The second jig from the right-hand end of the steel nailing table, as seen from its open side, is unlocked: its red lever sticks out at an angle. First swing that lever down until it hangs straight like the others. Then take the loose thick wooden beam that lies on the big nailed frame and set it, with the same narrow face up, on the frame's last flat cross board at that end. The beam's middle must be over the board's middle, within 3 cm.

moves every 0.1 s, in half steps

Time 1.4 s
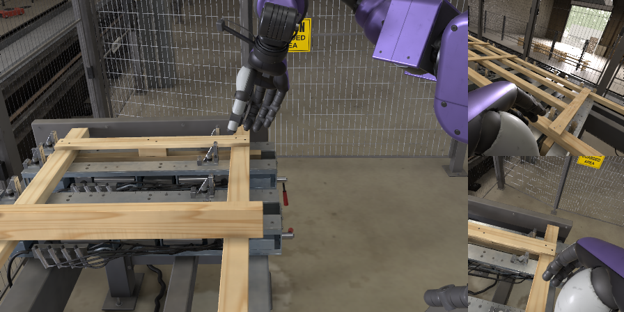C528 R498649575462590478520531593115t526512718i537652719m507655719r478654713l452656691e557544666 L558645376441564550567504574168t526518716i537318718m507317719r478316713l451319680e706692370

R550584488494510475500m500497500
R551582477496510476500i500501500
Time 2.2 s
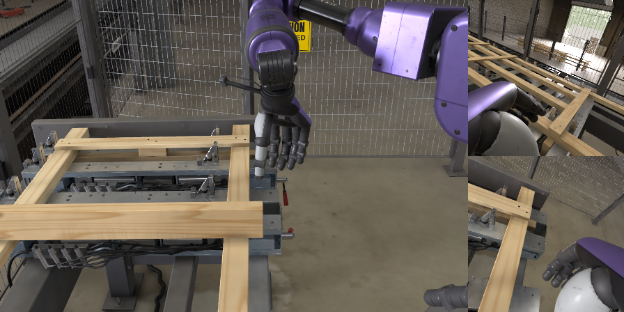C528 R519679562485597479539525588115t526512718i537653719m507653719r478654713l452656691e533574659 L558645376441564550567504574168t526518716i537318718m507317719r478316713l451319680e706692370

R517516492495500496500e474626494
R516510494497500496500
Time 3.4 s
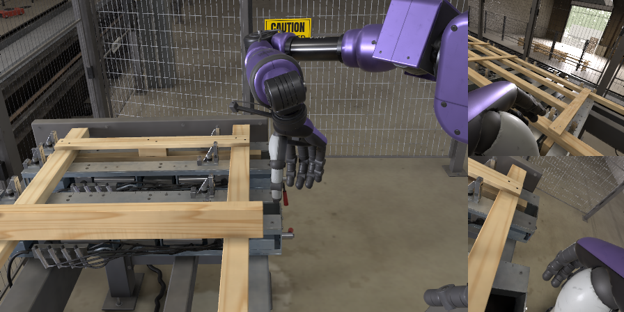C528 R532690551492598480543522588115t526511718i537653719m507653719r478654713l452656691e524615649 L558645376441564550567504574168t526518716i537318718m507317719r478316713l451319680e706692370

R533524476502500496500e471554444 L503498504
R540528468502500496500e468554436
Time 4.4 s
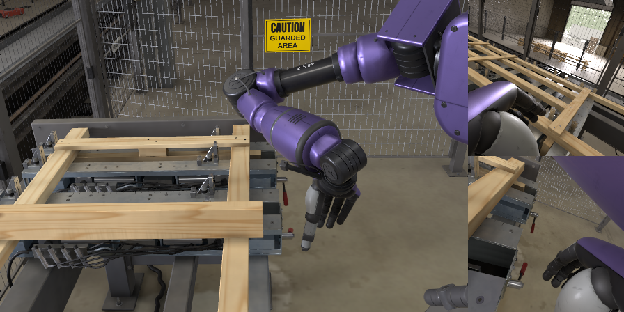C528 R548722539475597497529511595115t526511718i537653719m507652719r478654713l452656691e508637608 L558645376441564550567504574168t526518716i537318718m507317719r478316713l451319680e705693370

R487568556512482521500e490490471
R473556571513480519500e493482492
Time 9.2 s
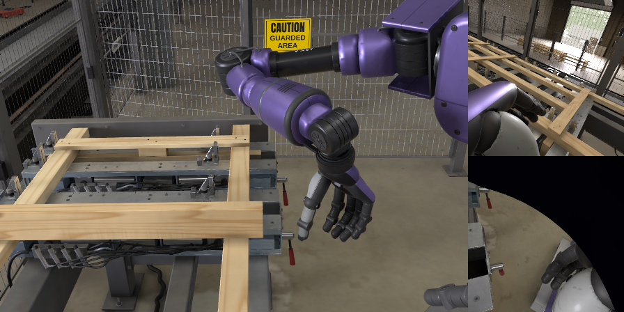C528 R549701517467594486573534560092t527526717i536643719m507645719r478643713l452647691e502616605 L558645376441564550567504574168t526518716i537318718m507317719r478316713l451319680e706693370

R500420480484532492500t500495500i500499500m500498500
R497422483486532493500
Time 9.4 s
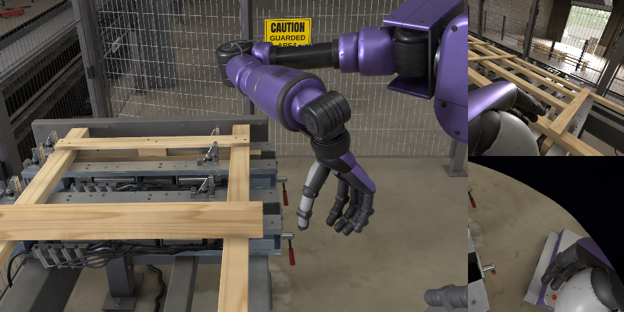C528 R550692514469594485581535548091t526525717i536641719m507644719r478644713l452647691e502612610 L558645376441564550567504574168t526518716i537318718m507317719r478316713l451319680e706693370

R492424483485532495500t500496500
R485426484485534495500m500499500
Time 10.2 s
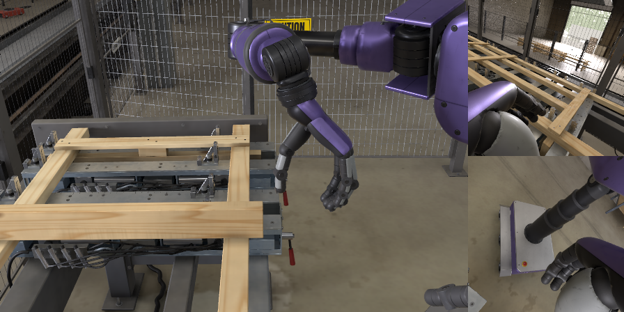C528 R536664507469594484595531494094t526522717i536642719m507643719r478644713l452647691e510601630 L558645376441564550567504574168t526518716i537318718m507317719r478316713l451319680e706693370

R427468494488536497500e515488525
R423472495490536498500
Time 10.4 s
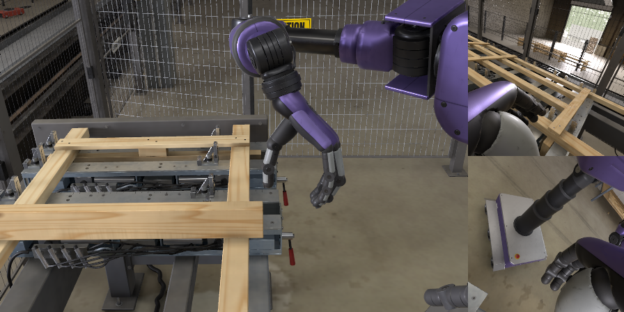C528 R531662506469594484595528484094t526522717i536642719m507643719r478644713l452647691e513599635 L558645376441564550567504574168t526518716i537318718m507317719r478316713l451319680e706693370

R418474495489536499500
R415480497489536499500
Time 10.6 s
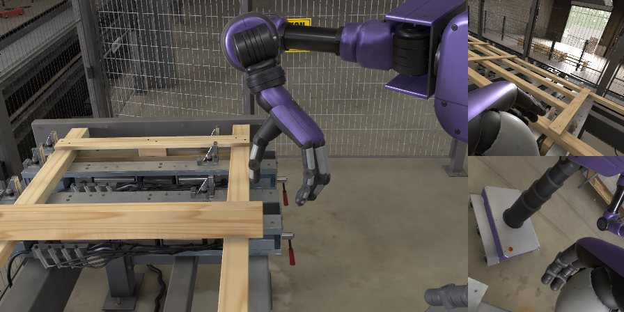C528 R520658505469594486591525467094t526522717i536642719m507643719r478644713l452647691e515598639 L558645376441564550567504574168t526518716i537318718m507317719r478316713l451319680e706692370

R412484498489536499500
R410486499489534499500
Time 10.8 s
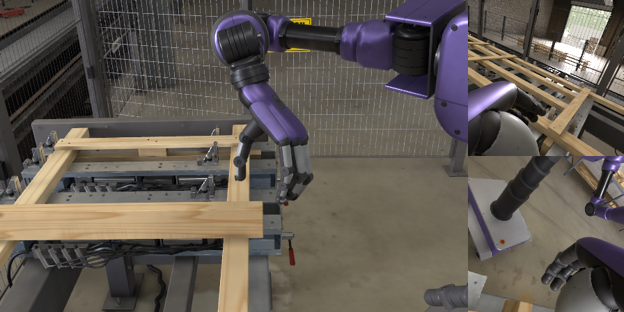C528 R510657505469594487586522454094t526522717i536642719m507643719r478644713l452647691e517598642 L558645376441564550567504574168t526518716i537318718m507317719r478316713l451319680e706692370

R407490500488534501500
R404494501488536501500
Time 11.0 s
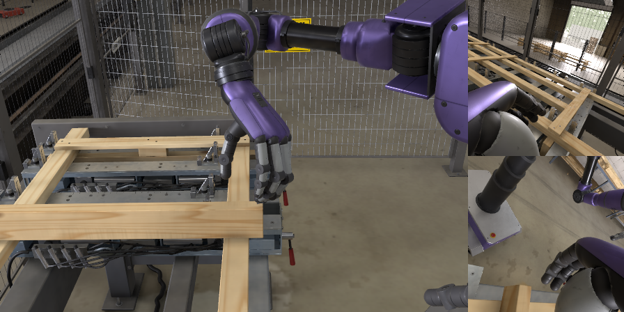C528 R500655505469594487580519442094t526522717i536642719m507643719r478644713l452647691e518597644 L558645376441564550567504574168t526518716i537318718m507317719r478316713l451319680e706692370

R403500503490538502500
R402502502491536500500
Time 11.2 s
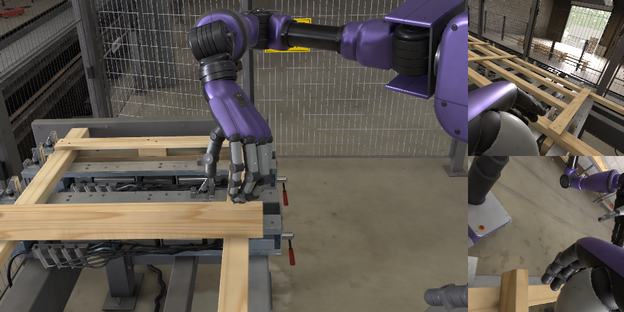C528 R489655505469594489571516431094t526522717i536642719m507643719r478644713l452647691e519597645 L558645376441564550567504574168t526518716i537318718m507317719r478316713l451319680e706692370

R402504502490536502500
R399504503490536502500
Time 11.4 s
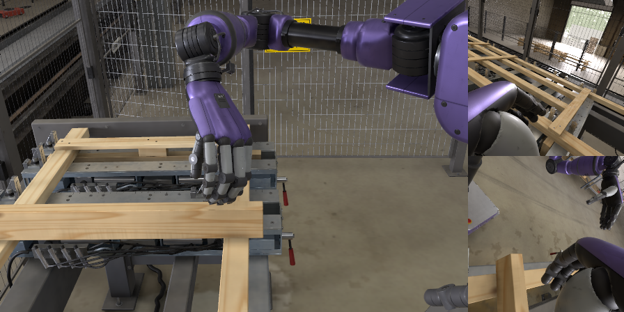C528 R478656505469595491561512422094t526522717i536642719m507643719r478644713l452647691e520598646 L558645376441564550567504574168t526518716i537318718m507317719r478316713l451319680e706692370

R400506506490536502500
R397508507492536503500
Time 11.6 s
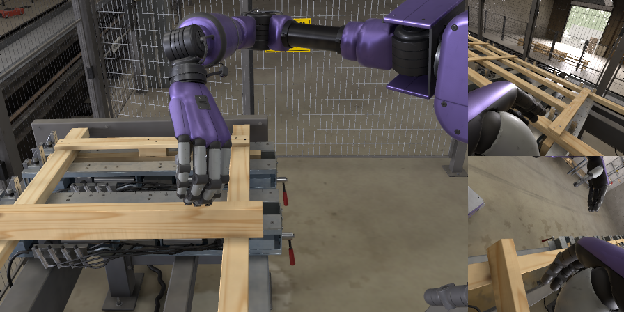C528 R467657505469595493549509414094t526522717i536642719m507643719r478644713l452647691e519598645 L558645376441564550567504574168t526518716i537318718m507317719r478316713l451319680e706692370

R397510507492536503500
R397510507492538503500
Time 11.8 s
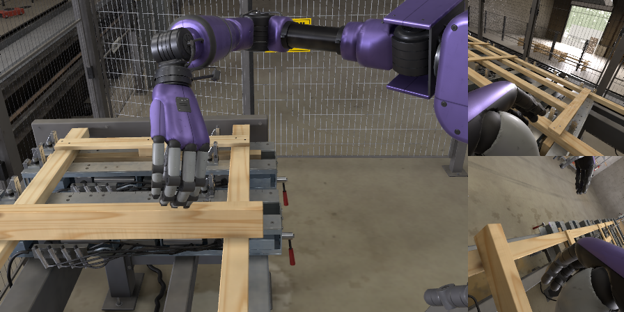C528 R458658506469595495540508409094t526522717i536642719m507643719r478644713l452647691e519599644 L558645376441564550567504574168t526518716i537318718m507317719r478316713l451319680e706692370

R396512509491538505500e482506474
R398512509493536506500
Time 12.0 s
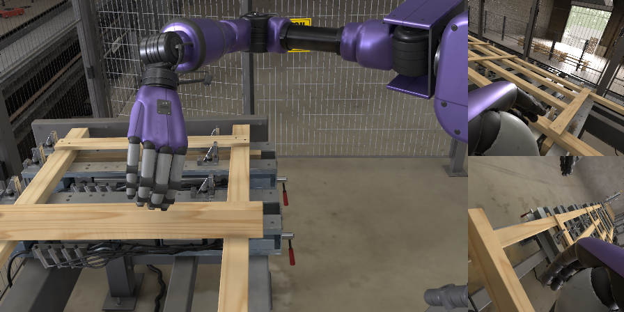C528 R444660507470595497523505403094t526522717i536642719m507643719r478644713l452647691e517599643 L558645376441564550567504574168t526518716i537318718m507317719r478316713l451319680e706693370

R409510510493532506500
R423510508495528506500
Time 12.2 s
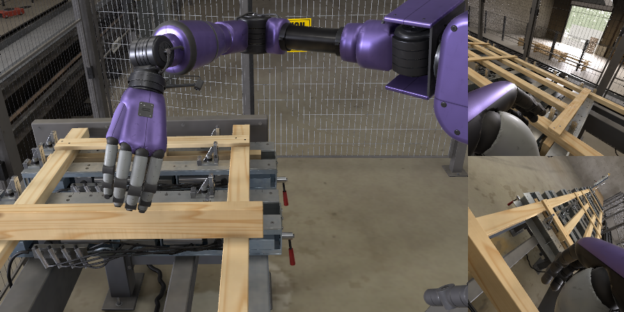C528 R434661508471596499511503401094t526522717i536642719m507643719r478644713l452647691e516600640 L558645376441564550567504574168t526518716i537318718m507317719r478316713l451319680e706693370

R441508508495522506500
R458504504497516507500
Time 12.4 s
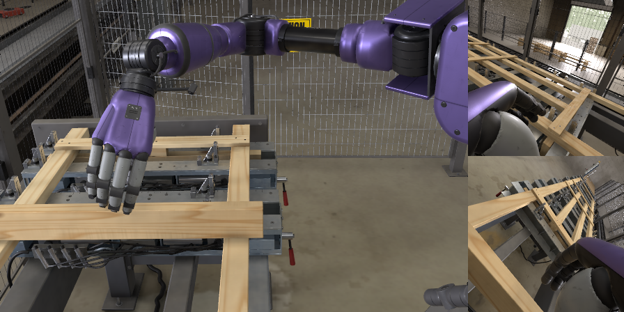C528 R426662508471596501502501400094t526522717i536642719m507643719r478644713l452647691e515600639 L558645376441564550567504574168t526518716i537318718m507317719r478316713l451319680e706693370

R479502503
R496500503499502506500
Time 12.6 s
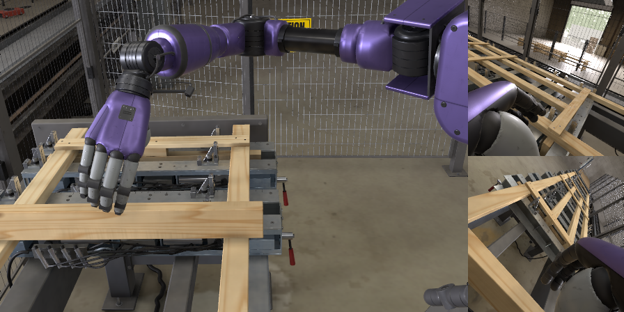C528 R424662508470595501499501400094t526522717i536642719m507643719r478644713l452647691e515600638 L558645376441564550567504574168t526518716i537318718m507317719r478316713l451319680e706693370

hold
hold
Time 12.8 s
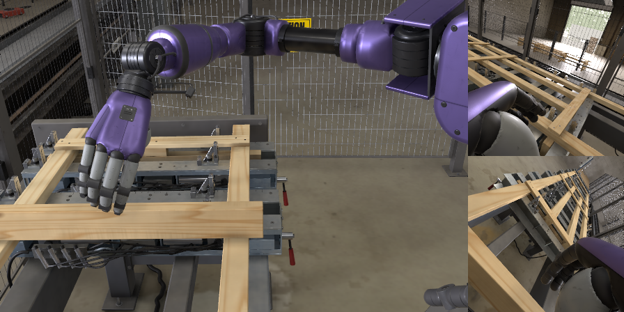C528 R423662509468595501498501400094t526522717i536642719m507643719r478644713l452647691e515600639 L558645376441564550567504574168t526518716i537318718m507317719r478316713l451319680e706693370

hold
R502500501500500500500
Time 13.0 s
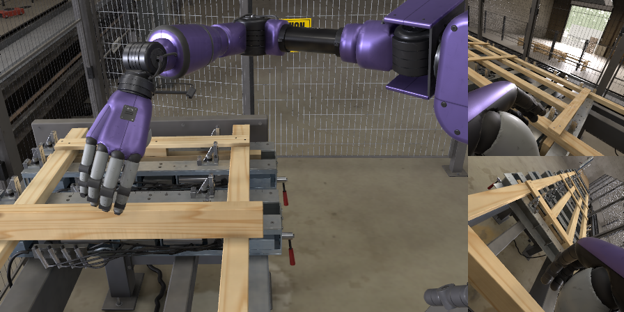C528 R423662509468595501498501400094t526522717i536642719m507643719r478644713l452647691e515600639 L558645376441564550567504574168t526518716i537318718m507317719r478316713l451319680e706693370

R497510501t500509500i500492500m500491500r500492500l500492500
R490530502t500512500i500488500m500488500r500488500l500488500
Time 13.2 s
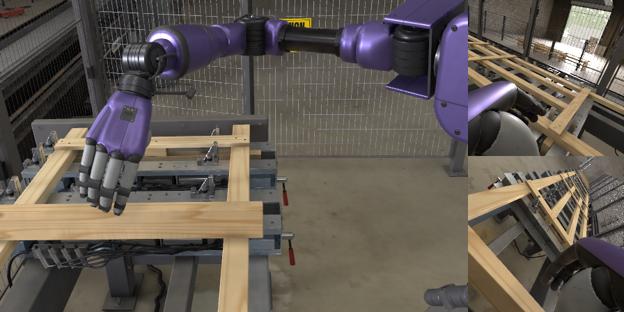C528 R423663509468595501498501400092t526523717i536641719m507641719r478642713l452645691e515601639 L558645376441564550567504574168t526518716i537318718m507317719r478316713l451319680e706693370

R485552504t500512500i500488500m500488500r500488500l500488500
R480566504t500510500i500488500m500488500r500488500l500488500
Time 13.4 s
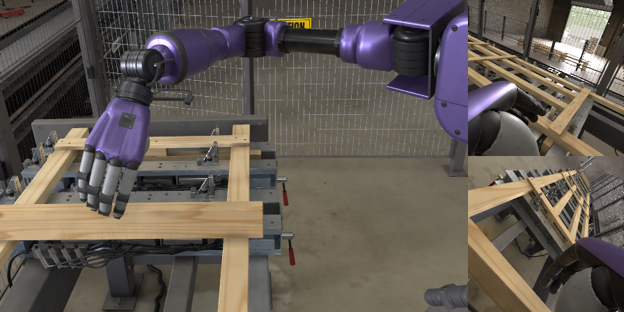C528 R421669509468595502498501400073t527532718i536631719m507632719r478633713l452636691e515602638 L558645376441564550567504574168t526518716i537318718m507317719r478316713l451319680e706693370

R479564501t500509500i500488500m500488500r500488500l500488500
R484552501t500508500i500488500m500488500r500488500l500488500
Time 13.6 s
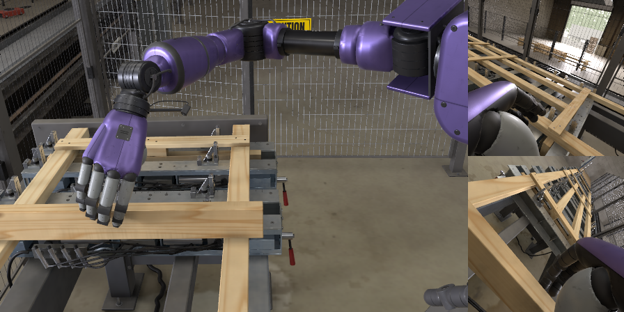C528 R419675509469595502498501400064t527536718i536626719m507626719r478628713l452631691e514604637 L558645376441564550567504574168t526518716i537318718m507317719r478316713l451319680e706693370

R488536503t500509500i500488500m500488500r500488500l500488500
R494522504t500509500i500488500m500488500r500488500l500488500
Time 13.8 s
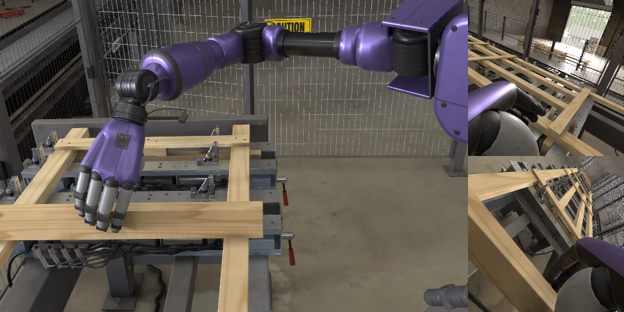C528 R417681509469595502498501400048t527542718i536616720m507617719r478618713l452621691e513605636 L558645376441564550567504574168t526518716i537318718m507317719r478316713l451319680e706693370

R497512501t500510500i500489500m500488500r500488500l500489500
Rt500510500i501500500m500500499r500495500l500494500
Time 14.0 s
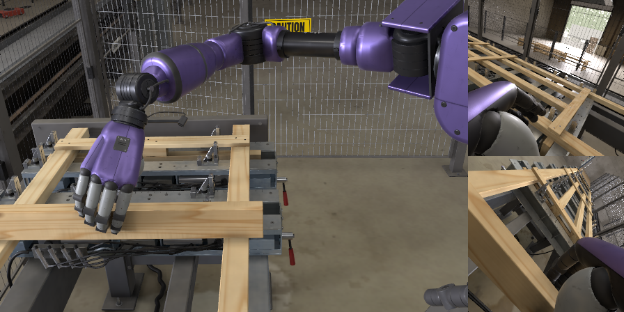C528 R417682509469595501498501400039t527547718i536612720m507612720r478612713l452615691e513605636 L558645376441564550567504574168t526518716i537318718m507317719r478316713l451319680e706693370

R502502505t500510500m500503499r500501500l500497500
Rt500508498i500493498m500496498r500498499l500496500
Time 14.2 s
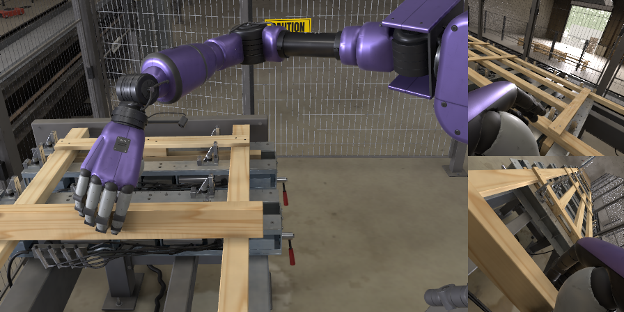C528 R417682508468595501498501400035t527550718i537612720m507611720r478609713l452611691e513605636 L558645376441564550567504574168t526518716i537318718m507317719r478316713l451319680e706693370

Rt501515495i499484496m500490498r500496498
Rt502521492i499479494m501487496r500494498
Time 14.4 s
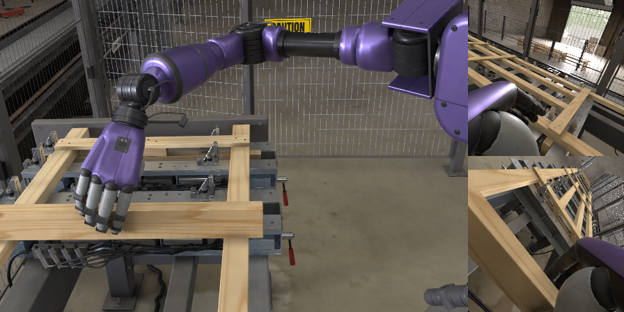C528 R417682509468595501498501400034t526552718i537612720m507612719r478611713l451609691e514605636 L558645376441564550567504574168t526518716i537318718m507317719r478316713l451319680e706693370

Rt502523493i499483495m501490497
R502490510t502526492i499483495m501490497l500498500
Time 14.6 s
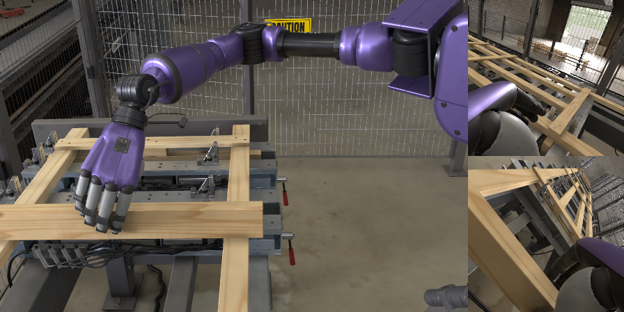C528 R417683508468595501499501400032t526551717i537609719m507609719r478609712l451607691e513605636 L558645376441564550567504574168t526518716i537318718m507317719r478316713l451319680e706693370

R501474516t502526493
R502448529
